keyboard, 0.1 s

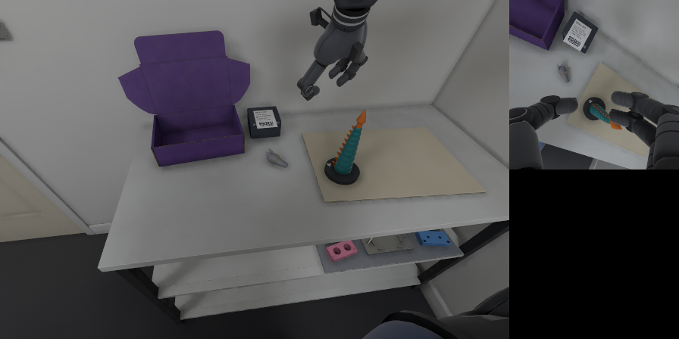R 176 285 555, 5 92 40, 83 -26 49, 46, tips 0 -35 159, 15 34 160, -15 34 160. Base. Camera 595, 0 73 69, 100 0 0

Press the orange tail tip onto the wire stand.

-
